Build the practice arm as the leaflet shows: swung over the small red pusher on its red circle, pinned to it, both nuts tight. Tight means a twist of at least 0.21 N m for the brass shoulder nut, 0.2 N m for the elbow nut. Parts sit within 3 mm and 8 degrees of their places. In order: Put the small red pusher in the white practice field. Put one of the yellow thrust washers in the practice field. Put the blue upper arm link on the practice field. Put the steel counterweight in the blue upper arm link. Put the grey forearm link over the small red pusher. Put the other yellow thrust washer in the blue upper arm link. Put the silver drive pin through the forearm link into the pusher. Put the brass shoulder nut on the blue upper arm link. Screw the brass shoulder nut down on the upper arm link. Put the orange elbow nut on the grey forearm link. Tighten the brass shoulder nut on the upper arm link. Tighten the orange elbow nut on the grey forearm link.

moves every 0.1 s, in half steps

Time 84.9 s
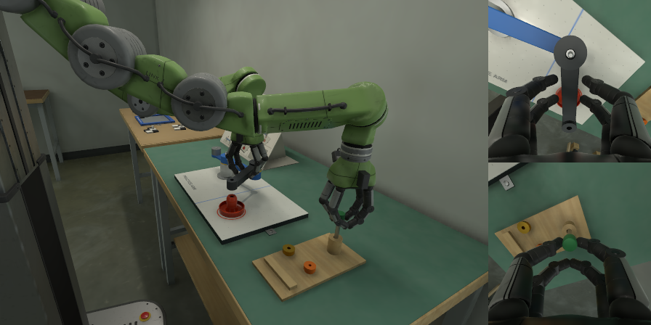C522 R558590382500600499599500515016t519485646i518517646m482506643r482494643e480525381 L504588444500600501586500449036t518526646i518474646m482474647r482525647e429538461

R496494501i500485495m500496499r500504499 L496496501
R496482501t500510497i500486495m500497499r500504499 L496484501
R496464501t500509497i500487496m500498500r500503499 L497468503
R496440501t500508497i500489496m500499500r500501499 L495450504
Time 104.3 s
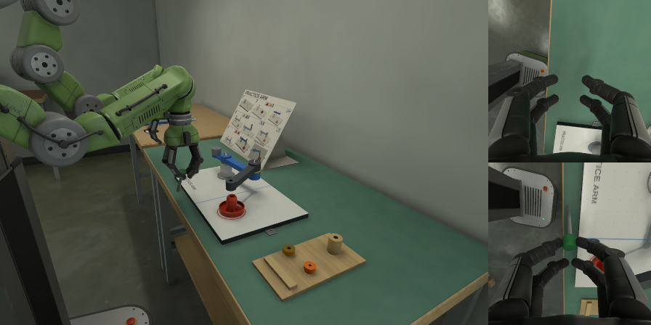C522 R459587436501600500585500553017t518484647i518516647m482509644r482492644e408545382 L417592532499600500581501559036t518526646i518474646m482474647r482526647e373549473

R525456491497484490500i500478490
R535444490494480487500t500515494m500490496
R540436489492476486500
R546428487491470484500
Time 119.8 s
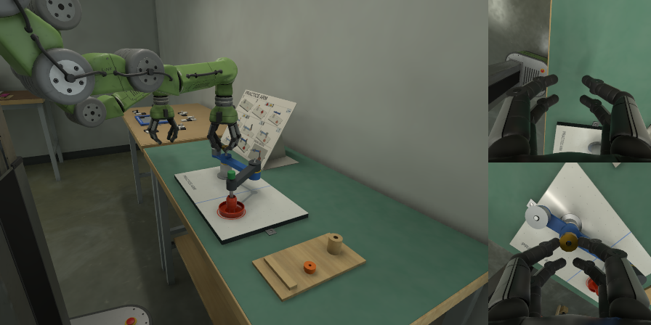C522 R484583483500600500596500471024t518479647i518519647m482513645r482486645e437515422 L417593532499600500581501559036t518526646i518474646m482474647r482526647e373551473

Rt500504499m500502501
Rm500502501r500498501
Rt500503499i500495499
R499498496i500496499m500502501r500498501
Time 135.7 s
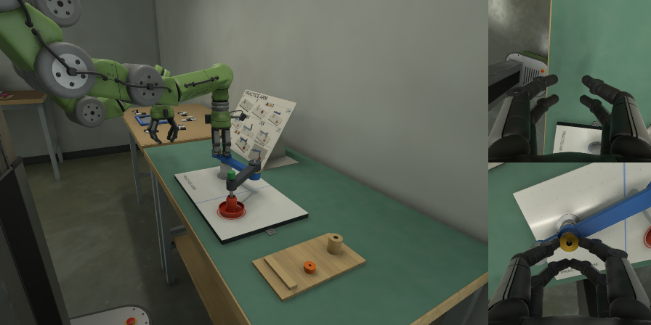C522 R481588487500600500513500401023t518480647i518519646m482506642r482493642e436524423 L417593532499600500581501559036t518526646i518474646m482474647r482526647e373551473

R500498515500622500500t500511497i500487496m500502501r500499501
R504500515500622500500t500510497i500489497m500502501r500498501
R508500512500620500500t500509497i500490497m500503501r500497501
R511500509500620500500t500508497i500491497m500503501r500497501
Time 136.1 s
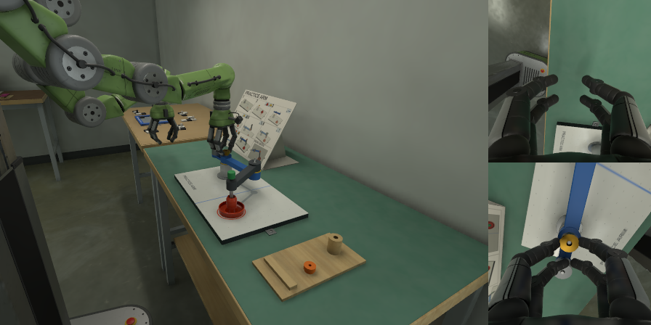C522 R482588491500600500431500428023t518480647i518520647m482509643r482491643e437523427 L417593532499600500581501559036t518526646i518474646m482474647r482526647e373551473

R514500506500620500500t500507498i500492498m500504502r500496501
R515498502500620500500t501506498m500504502r500496501
R516498500500620500500m500502501r500498501
R515500496499620498500t501507498r500499500
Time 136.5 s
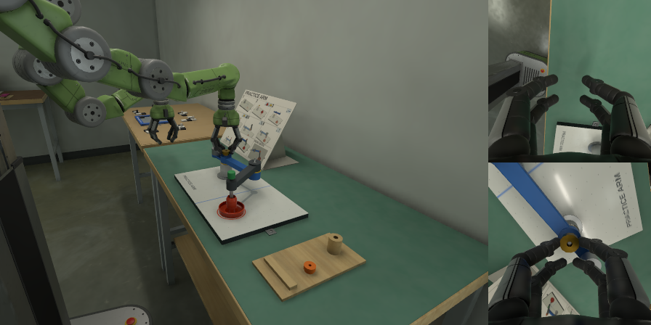C522 R486588492499600499400500508024t518481647i518520647m482512645r482487645e440521429 L417593532499600500581501559036t518526646i518474646m482474647r482526647e373551473

R516500491499622498500i500491497m500499499r500501499
R515498487502622499500
R513498486502620499500i500490497r500501500
R510500483500620500500t500507497
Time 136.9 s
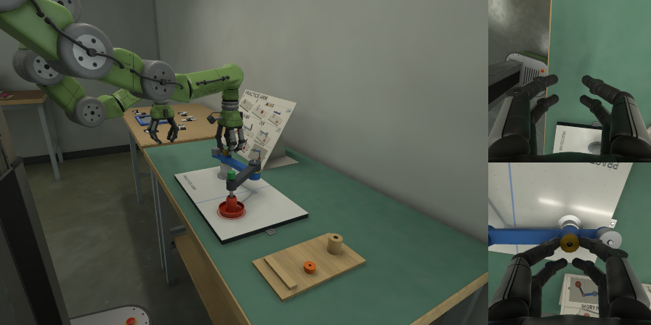C522 R489588490500600500444500583023t519481647i518520647m482511644r482488644e442521429 L417593532499600500581501559036t518526646i518474646m482474647r482526647e373551473

R507498479500622500500t500508497i500489497m500499500r500501500
R502498479500620500500
R498498478500620500500
R494500479500620500500i500488496
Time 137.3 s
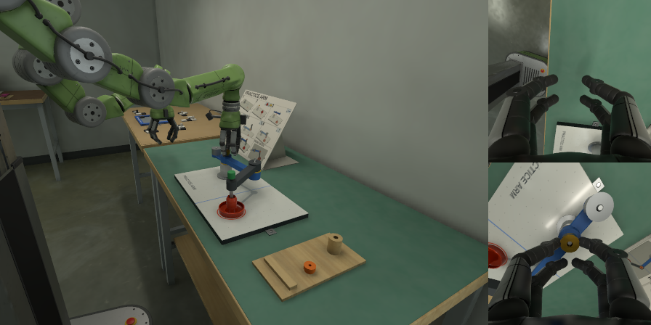C522 R490588486499600500529500596023t519481647i518520647m482510644r482489644e442525426 L417593532499600500581501559036t518526646i518474646m482474647r482526647e373551473

R490500480500620500500
R489498482500610500500t500504499i500494499
R490498486498592501500t500501500i500500501
R491500490498560501500t500499500i500501500m500501500r500499500
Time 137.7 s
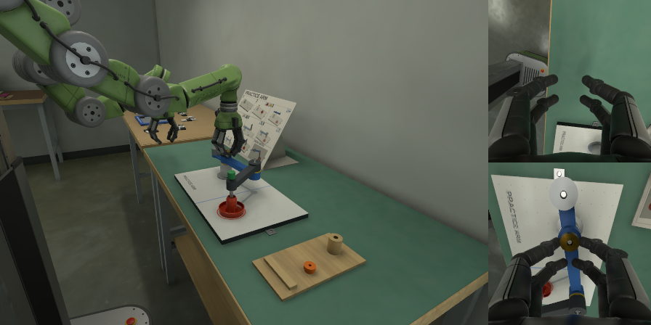C522 R488588483500600500586500551025t518480647i518521648m482510644r482489644e440530423 L417592532499600500581501559036t518526646i518474646m482474647r482526647e373551473

R495500495500528500500t500498499i500501499m500502500r500498500
Rt500498499i500502499m500503500r500497500
Rt500497499i500502499m500504500r500496500
Rt500494501i500507500m500512502r500489502
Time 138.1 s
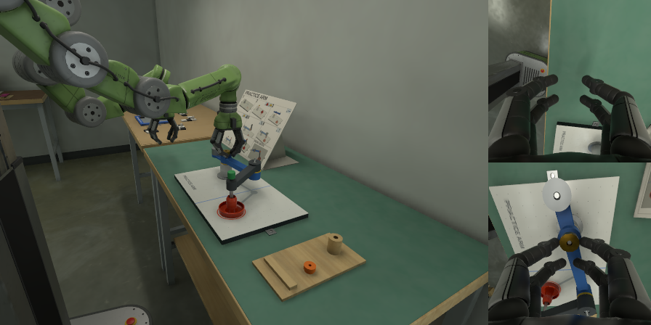C522 R488588483500600500589500545031t518477646i518524647m482514644r482486644e439530423 L417593532499600500581501559036t518526646i518474646m482474647r482526647e373551473

Rt500495500i500504500m500512502r500489502
Rm500511502r500490502
Rt500499500r500494501
R499488496
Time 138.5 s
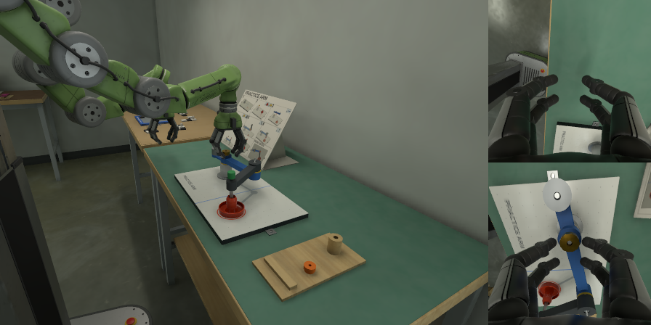C522 R488588483500600500589500545038t518473646i518527647m482525646r482475646e439530423 L417592532499600500581501559036t518526646i518474646m482474647r482526647e373551473

R499472496
R500454492
R505436482m500501501
R515442458500504500500
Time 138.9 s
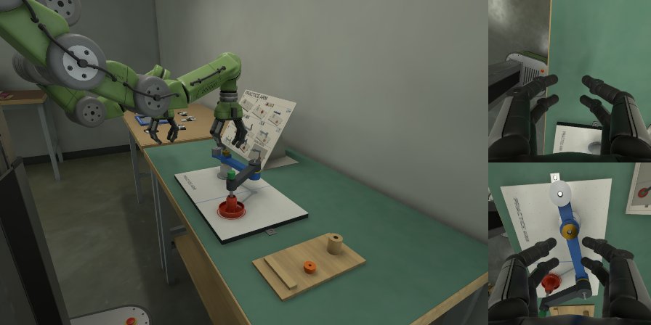C522 R489578481500600501589500545038t518473647i518527647m482527647r482474646e440530422 L417593533499600500581501559036t518526646i518474646m482474647r482526647e373551473

R531464425500508500500m500501500
R542486399498510501500
R549496385498512501500
R552500380498512501500
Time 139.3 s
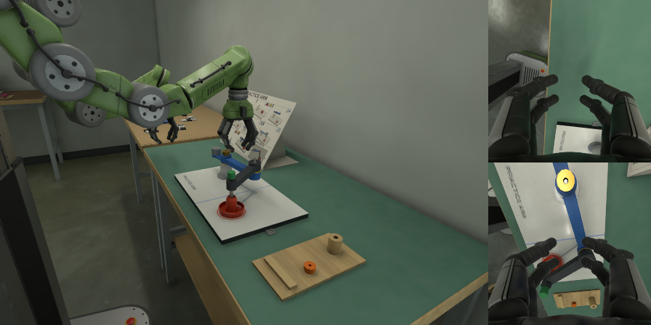C522 R498575460500600501593499538038t518473647i518527647m482527646r482474646e442533412 L417592532499600500581501559036t518526646i518474646m482474647r482526647e373551473

R552500380498512501500
R552500380498512501500
R549500378498512501500
R550500380498512501500
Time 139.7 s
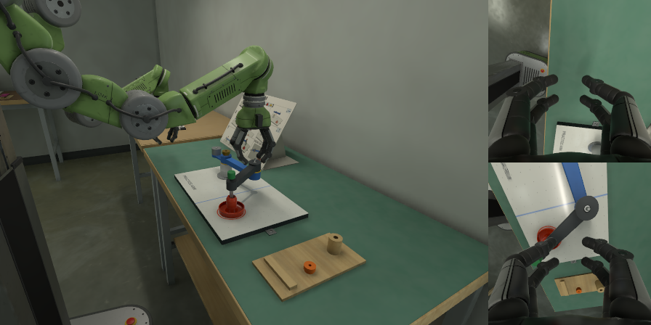C522 R509575435500600501595500530038t518473647i518527647m482527646r482474646e445536400 L417592532499600500581501559036t518526646i518474646m482474647r482526647e373551473

R552498380498512501500
R552502380498510501500
R550506382500510500500
R548520383499512498500
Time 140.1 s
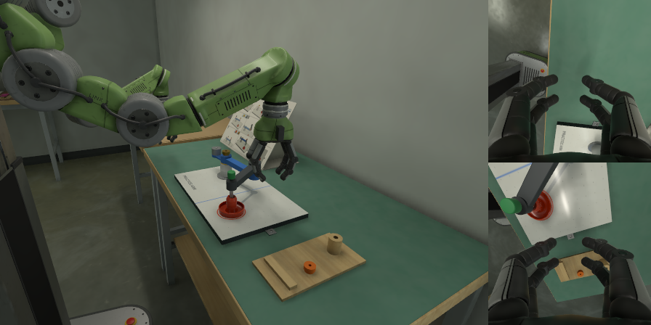C522 R521576410500600501598500522038t518473647i518527647m482527646r482474646e450536389 L417592532499600500581500559036t518526646i518474646m482474647r482526647e373551473

R548538383498512499500
R549554385498512499500
R549560385499512498500
R547562387499512498500
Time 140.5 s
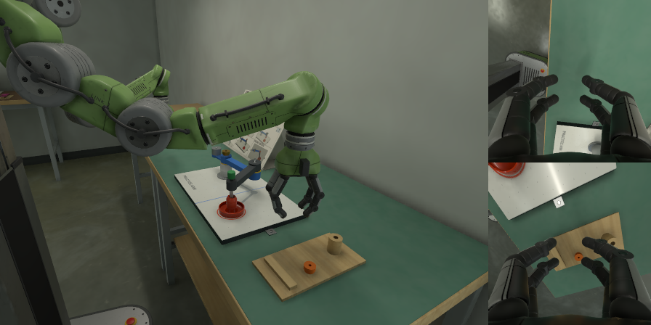C522 R531588385499600500599501513038t518473647i518527647m482527646r482474646e455537379 L417592532499600500581500559036t518526646i518474646m482474647r482526647e373551473

R545560394499510498500
R537552409499508498500
R527542432499508496500
R518530460
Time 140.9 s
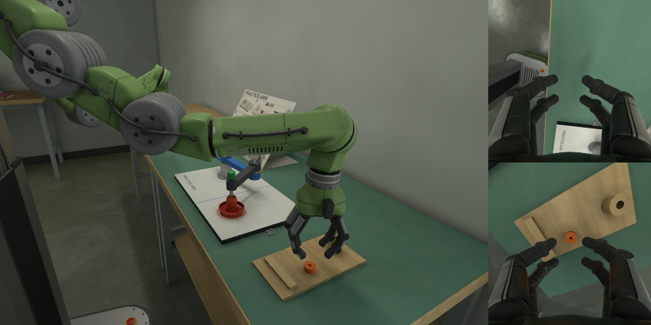C522 R539598367499600500600501507038t518473647i518527647m482527646r482474646e462533370 L418592532499600500581500559036t518526646i518474646m482474647r482526647e373551473

R506518484
hold
R496502501
hold
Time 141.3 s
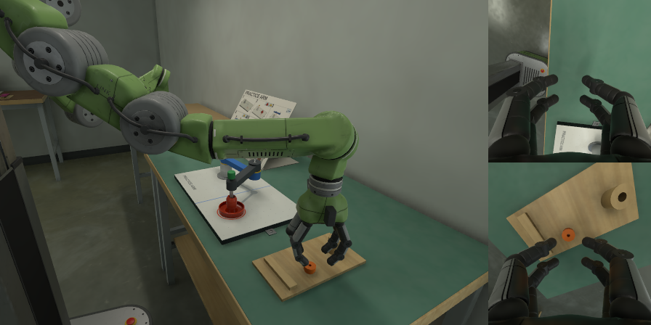C522 R540600366500600500600500507038t518473647i518527647m482527646r482474646e462532370 L417592532499600500581500559036t518526646i518474646m482474647r482526647e373551473

hold
R498498501
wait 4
R497498503
hold
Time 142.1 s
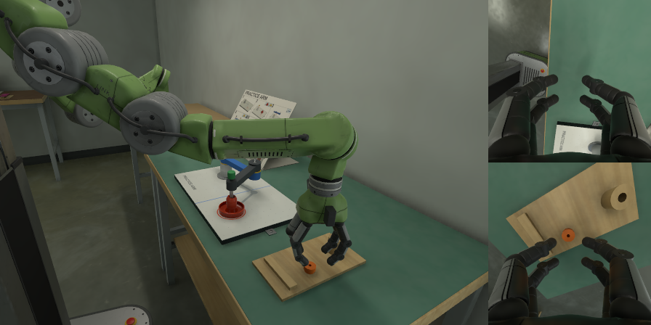C522 R540600366500600500600500507038t518473647i518527647m482527646r482474646e462533370 L417592532499600500581500559036t518526646i518474646m482474647r482526647e373551473

hold
hold
R498504499500490500500
R499512496500480500500
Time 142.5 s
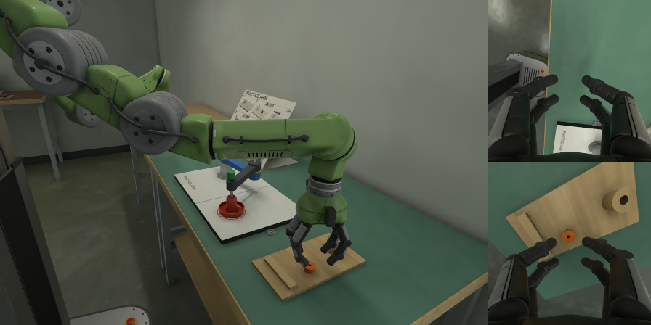C522 R540601367500600500599500512038t518473647i518527647m482527646r482474646e462532370 L417592532499600500581500559036t518526646i518474646m482474647r482526647e373551473

R499524496501478502500
R499534498500480500500
R499538498500488500500
R498534499t500503500i500497500m500498500r500502500
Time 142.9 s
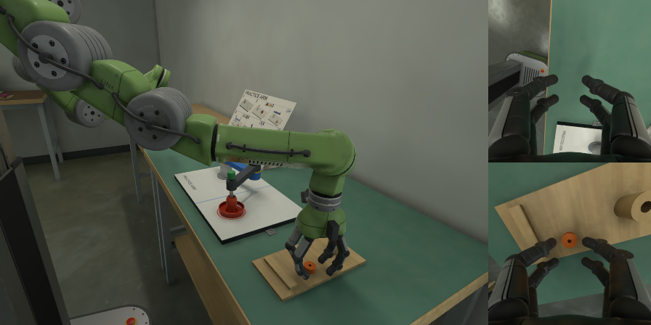C522 R540609366499600500597501523038t518473647i518527647m482527646r482474646e464530369 L417592532499600500581500559036t518526646i518474646m482474647r482526647e373551473

R498522499t500505500i500495500m500496500r500504500
R496512501t500505500i500495500m500496500
R498502501t500505500i500495500m500496500r500504500
Rt500505500i500495500m500496500r500504500
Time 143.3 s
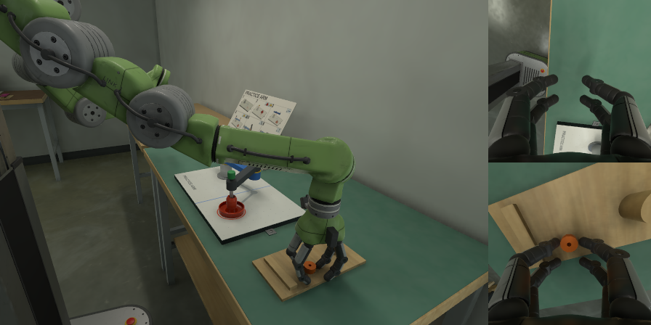C522 R540611366499600500597501523026t518479647i518521647m482523646r482478646e465529369 L417592532499600500581500559036t518526646i518474646m482474647r482526647e373551473

Rm500496500r500504500
Rt500501500i500499500m500499500r500501500
Rt500506498i500490497m500492498r500507498
Rt500512495i500482493m500485494r500515494
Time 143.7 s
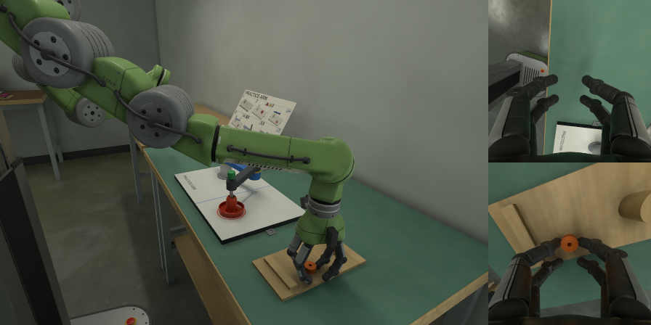C522 R540611366499600500597501523021t518482647i518519647m482517645r482483645e465529369 L417592532499600500581500559036t518526646i518474646m482474647r482526647e373551473

Rt500513495i500481493m500484494r500516494
Ri500483494r500510497
R496496501t500509497i500487496m500500501r500500501
R496482501t500507498i500490497m500504502r500496502
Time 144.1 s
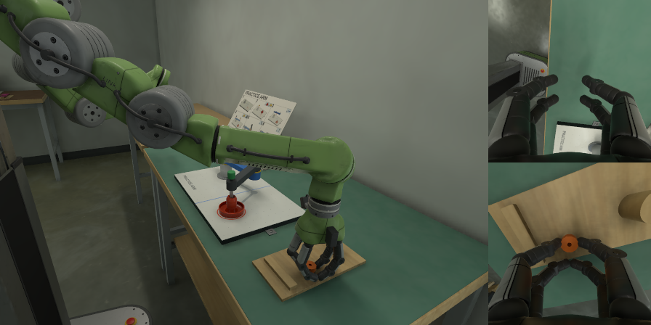C522 R540611366499600500597501523020t518482646i518518647m482508642r482493642e465530369 L417592532499600500581500559036t518526646i518474646m482474647r482526647e373551473

R496464501t500505499i500493498m500506503r500494503
R493438512500496500500t500504499i500494498m500507502r500493502
R488418530500494500500t500504499i500496499m500507502r500493502
R481408559500490500500t500503499i500497499
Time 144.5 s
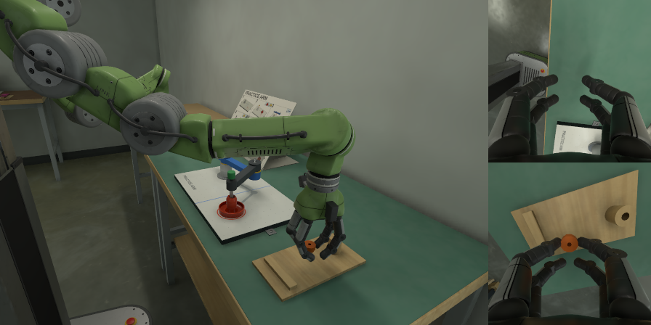C522 R539597370500600500597500526022t518482647i518519647m482515645r482485645e462533371 L417592532499600500581501559036t518526646i518474646m482474647r482526647e373551473

R474410584500486500500m500504501r500496501
R469414598501484502500i500496499m500502501r500498501
R466420603501482502500t500505499i500493498m500499500r500501500
R468430607499482502500t500506498i500492497m500497499r500503499
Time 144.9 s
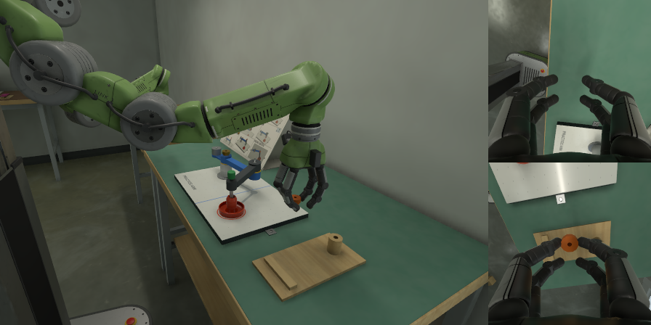C522 R533580391501600500593499538022t518482647i518519647m482517645r482484646e457534379 L417592532499600500581501559036t518526646i518474646m482474647r482526647e373551473

R466444609499482502500i500492498
R465466614501480502500t500504499i500493499m500499500r500501500
R463488614501480502500i500495499m500501501r500499501
R463498614501480502500t500503499m500502501r500498501
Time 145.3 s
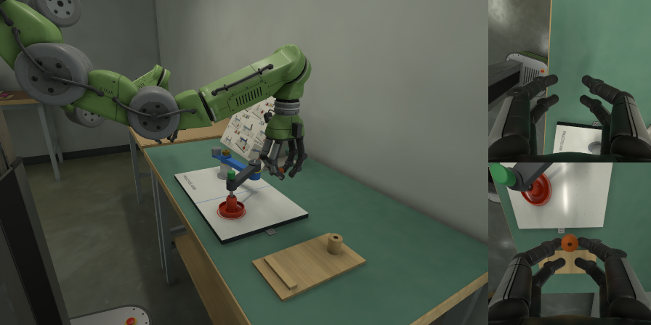C522 R525574415500600499587500550022t518482647i518519647m482516645r482485645e455533390 L417592532499600500581501559036t518526646i518474646m482474647r482526647e373551473

R463498614501480502500t500503499i500496499m500502501r500498501
R465498612502480501500t500502499m500502500r500498500
R464498610502480501500i500497498m500502500r500498500
R466498603502482499500i500497499m500502500r500498500
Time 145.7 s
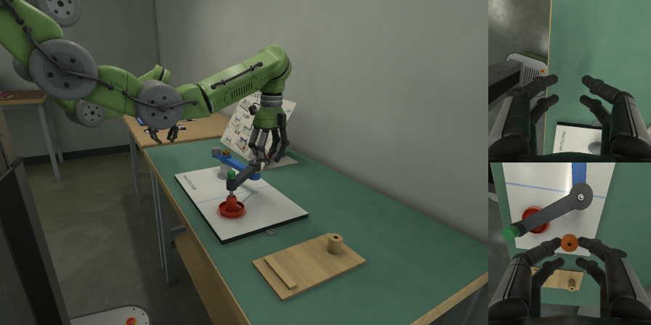C522 R518574439499600500578501563022t518481647i518519647m482518646r482483646e453531401 L417592532499600500581501559036t518526646i518474646m482474647r482526647e373551473

R470498592502484499500
R476502569502488499500t500505498i500493498m500497499r500503499
R483504544502492499500t500506498i500491497m500494498r500505498
R491506521t500507498i500490496r500506498
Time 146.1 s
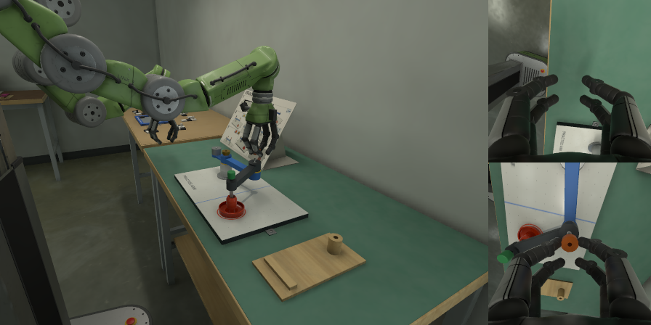C522 R514575453500600500573500568021t518482646i518519647m482515645r482485645e452528409 L417593533499600500581501559036t518526646i518474646m482474647r482526647e373551473

R497506505i500490497m500496499
R499504496t500506498i500491497r500502500
R499500496i500492498m500501501r500500501
Rt500504498i500494498m500503501r500497501
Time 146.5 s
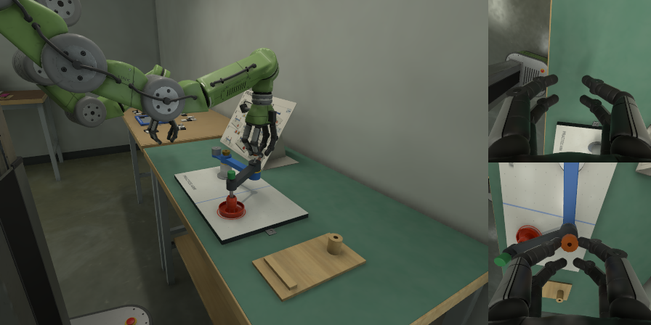C522 R514576453500600500573500568021t518482647i518519647m482513644r482487645e452529410 L417592532499600500581501559036t518526646i518474646m482474647r482526647e373551473

Rt500503499i500495499m500504501r500496501
Ri500496499m500504501r500496501
Ri500495499m500502501
Rt500505499i500493498m500499500r500501500
Ri500492497m500497499r500503499
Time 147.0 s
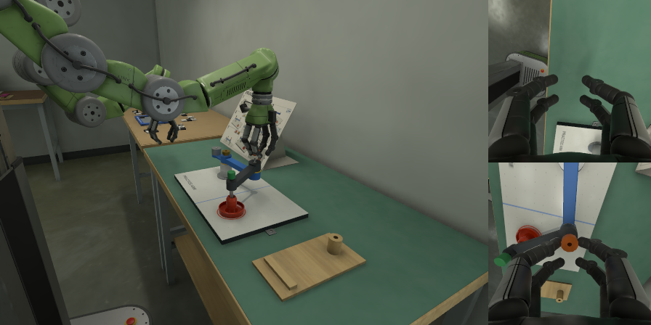C522 R514576453500600500573500568022t518482647i518519647m482517646r482484646e452529410 L417593532499600500581501559036t518526646i518474646m482474647r482526647e373551473

hold
Ri500494498m500500499r500501500
R499498496t500504499i500496499m500502501r500498501
R498498494t500503499i500497499m500503501r500497501
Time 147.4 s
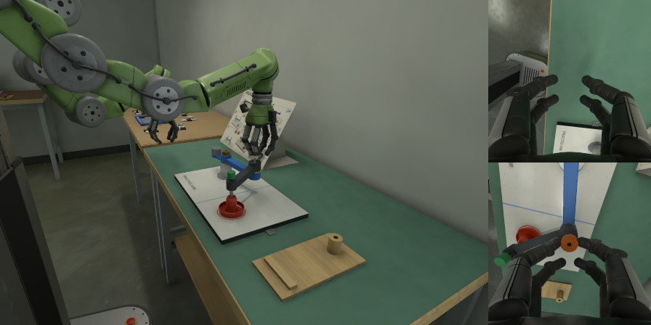C522 R514576453500600500573500568021t518482647i518519647m482515645r482486645e452529410 L417592532499600500581501559036t518526646i518474646m482474647r482526647e373551473

Rm500503502r500497501
Rt500502499m500503501r500497501
Ri500497499
Rr500498500
R497500497t500503499r500500499
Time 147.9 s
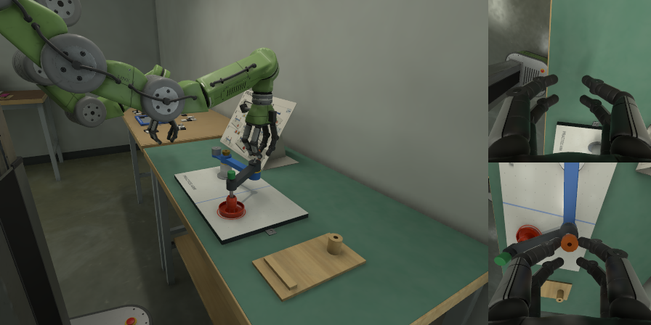C522 R514576453500600500573500568022t518481647i518520647m482519646r482482646e452529409 L417592532499600500581501559036t518526646i518474646m482474647r482526647e373551473

R496500495t500504499i500494499m500498499r500502499
R496502495t500505498i500492498m500495498r500504499
R496508495t500506498i500491498m500494498r500505499
R497514497m500496499
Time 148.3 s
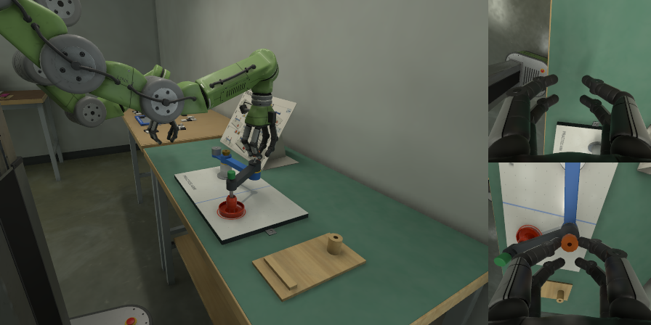C522 R514577453500600500573500568021t518482647i518519647m482515645r482485645e452529409 L417592532499600500581501559036t518526646i518474646m482474647r482526647e373551473

R499518496i500493498m500499500r500502500
R498516499500498500500t500503499i500496499r500499500
R498512499t500499500i500500499m500501500
R498506499i500501500m500502500r500497500
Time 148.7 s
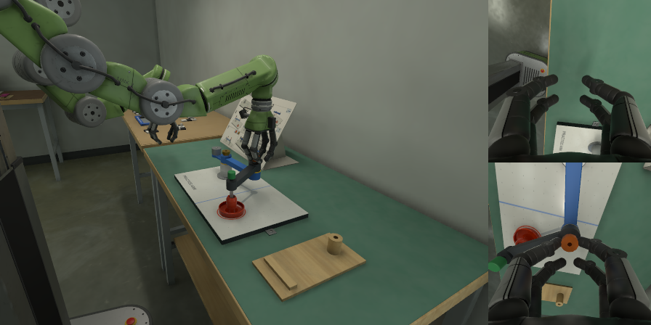C522 R514581453500600500572500569022t518482647i518520647m482514645r482486645e451530409 L417592532499600500581501559036t518526646i518474646m482474647r482526647e373551473

Rt500498500i500502500m500503500r500497500
R499498496t500498500i500502500m500504500r500496500
Rt500497500i500503500m500504500r500496500
Rt500495500i500504500m500506501r500494501
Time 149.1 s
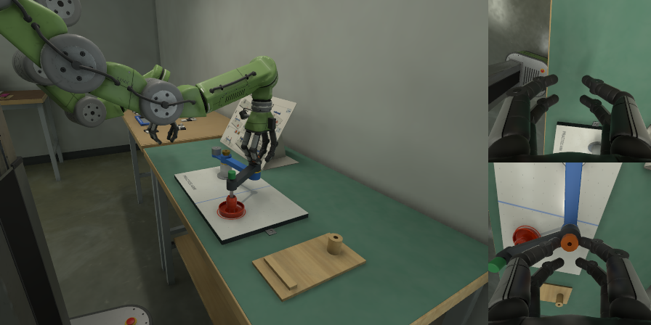C522 R514581452500600500572500569027t518479647i518522647m482518645r482482645e451531409 L417592532499600500581501559036t518526646i518474646m482474647r482526647e373551473

Rm500506502r500494502
Rm500505502
Rr500497501
Rm500502500r500498500
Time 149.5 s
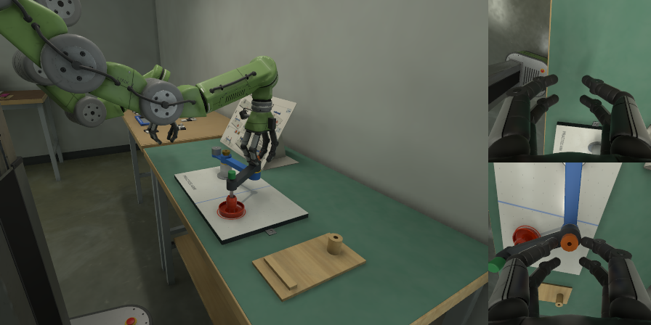C522 R514581452500600500572500569034t518475647i518525647m482523647r482476647e451531409 L417592532499600500581501559036t518526646i518474646m482474647r482526647e373551473

R497490497 L503490495500494500500t500503500i500497500m500497500r500503500
R497474497 L513474488502482499500
R499466498t500495500i500505500m500506500r500495500 L531458477504458501500m500497500r500503500
R497468497r500495500 L552446465504430501500
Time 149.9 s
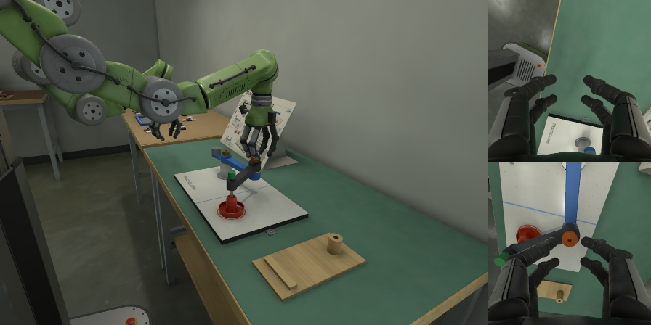C522 R514576453500600500572500569039t518472647i518527647m482527646r482473647e452529409 L422586529499600502566499575041t518529646i518471647m482471647r482528647e374550473

R493478491501486498500 L568452454504412501500
R486490481505460495500 L575472450506402500500
R477498471510434491500 L577490449508398500500
R469500463513412486500 L577496447510396497500
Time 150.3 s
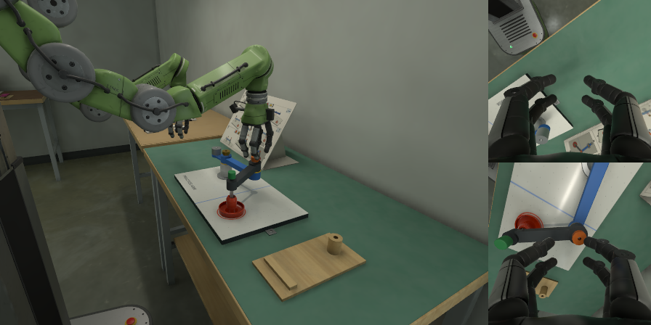C522 R511574449504600506544493590044t518470647i518530647m482530646r482470647e448533405 L439581519495600506500494600042t518529646i518471647m482471647r482529647e380547475

R465500458512400482500 L576498445509396495500
R465498456511396478500 L577498447510396493500
R465500458509396473500 L577498449510396491500
R465502458506396469500 L577498449512398490500
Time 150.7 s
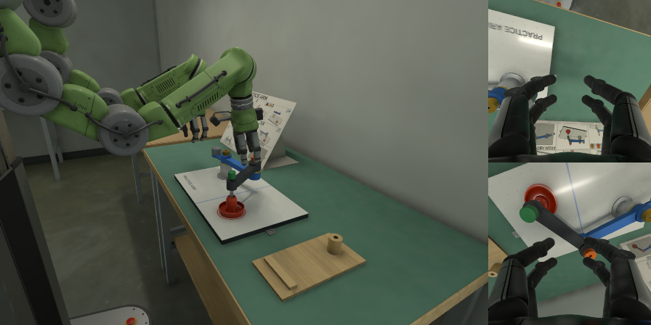C522 R503574440513597520468485593044t518470647i518530647m482530646r482470647e436543394 L455581509493599510430488571042t518529646i518471647m482471647r482529647e391546476

R466512460503402468500 L577498449512398490500
R469530463502410468500 L577498449513398488500
R475546470501428473500 L577498449513398486500
R481556478500450479500 L575498450513400486500
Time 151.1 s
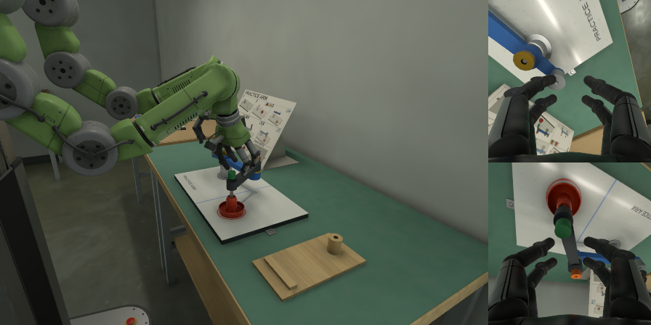C522 R498581433518593531418496558044t518470647i518530647m482530646r482470647e423550384 L472581498491599514400491503042t518529646i518471647m482471647r482529647e404544474

R489550489501472487500 L567498456513410486500
R495532495500488494500 L554498464511426489500
R498516499t500506500i500494500m500495500r500506500 L539506475507446490500
Rt500512500i500488500m500489500r500511500 L519520486504470493500
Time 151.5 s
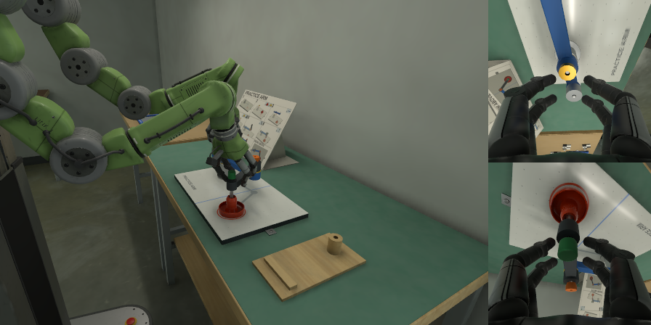C522 R498588433519592533413500550039t518473647i518527647m482528646r482473647e418553381 L483583491490598517411499455042t518529646i518471647m482471647r482529647e416543472

Rt500512500i500487500m500488500r500512500 L505526496501488496500
Rt500513500i500487500m500488500r500512500 L499520498
R496498499t500503500i500497499m500493500r500505500 L496512501
Rt500500499i500499499m500495500r500506500 L496504501
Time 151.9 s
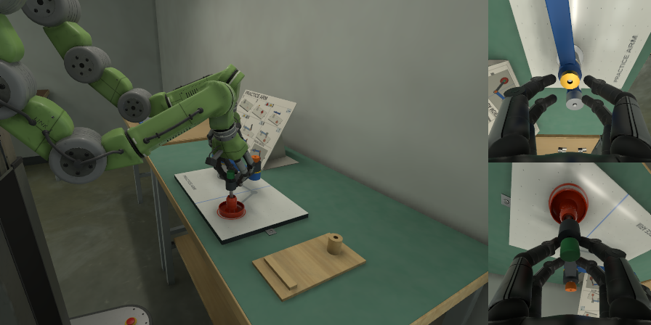C522 R497587432519592533414500550023t518481648i518520648m482517647r482484647e418553381 L484587491490598517412500453042t518529646i518471647m482471647r482529647e416545471

Rt500509496i500487495m500493497r500508497
Rt500520492i500473489m500480491r500521490
Rt500519493i500475490r500518491
R498500501i500474489r500518491
Rt500519492i500473488m500480491r500520490
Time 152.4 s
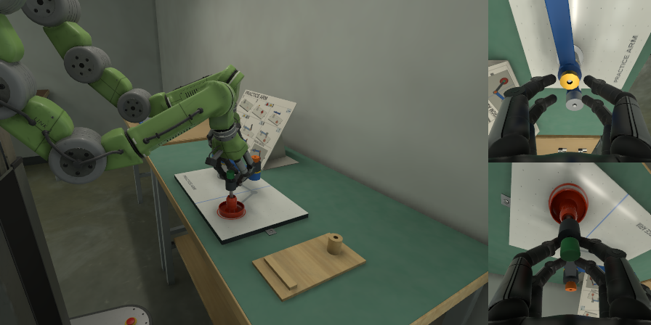C522 R497587433519592533414500550020t518483647i518519647m482515646r482486646e418553381 L484587491491598517412500453042t518529646i518471647m482471647r482529647e415545471

Ri500472487m500479490r500521490
Rt500520491i500470486m500478489r500522489
R498498501t500521491i500469486m500476489r500523488 Lt500495500i500505500m500506500r500494500
R498496501t500522490i500468485m500475488r500525487 L498498501502500499500t500489500i500511500m500511500r500489500
R500492500t500523489i500467484m500474487r500526486 Lt500497499i500505499m500505499r500495499
R501488502t500524489i500466483m500473486r500527485 L496498501t500488496i500518494m500518494r500482494
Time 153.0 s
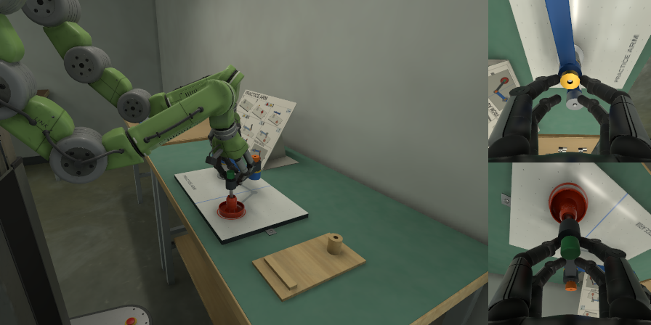C522 R497586433519592533414500550020t518483647i518519647m482515646r482486646e419553381 L484587491491598518412500453028t518522646i518478646m482479646r482521646e415545471

R501488502i500465482m500472485r500528484 Lt500501500i500503500m500503500r500497500
R500490500t500525488i500464481m500470484r500529484 Lt500496500i500507499m500506499r500494499
R498492501t500526487i500463480m500469483r500530483 Lt500487495i500521492m500514494r500486494
Rt500527487i500462479m500468482r500531482 Lt500476489i500533482m500528484r500471484
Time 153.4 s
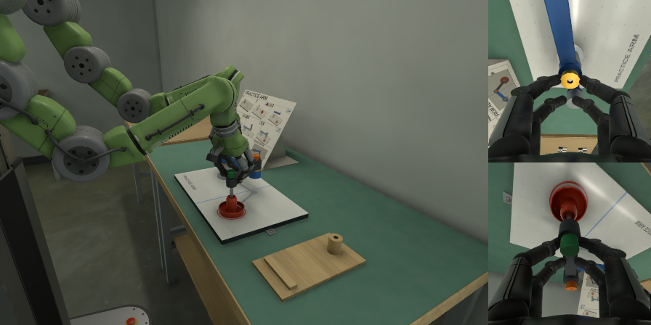C522 R498585433519593533414500550020t518483647i518519647m482515646r482486646e419553382 L484587491491598518412500453023t518520645i518481646m482492642r482508642e415545471

Rt500527486i500461478m500467481r500532481 Lt500476489i500534481m500526485r500474485
Rt500528486i500460477m500466480r500533480 Lt500476490i500535482m500519490r500481490
Lt500477490i500533484m500518491r500482491
R498496499 Lt500478491i500532485m500517492r500483492
Lt500479491i500531485m500515492r500485492
Lt500481492i500529487m500514493r500486493
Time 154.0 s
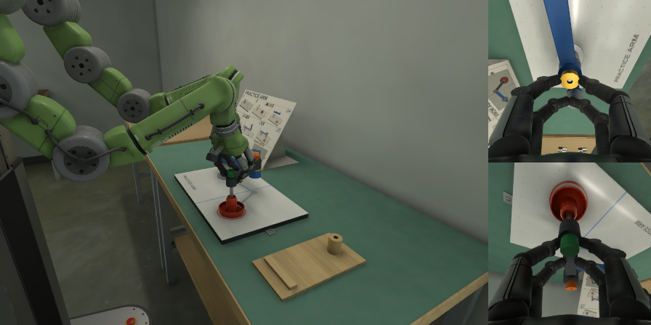C522 R498585433519593533414500550019t518483647i518519647m482515646r482486646e419553382 L484587491491598518412500453022t519519646i518481646m482494642r482505642e415546471

Lt500483493i500527488m500512494r500488494
Lt500484494i500526489m500511495r500489495
Li500525490m500510495r500490495
Lt500485494i500524490r500491495
L496498499500504500500t500485495i500523491m500508496r500492496
L498498501500528500500t500486495i500522492m500507497
L502498501500558500500r500493497
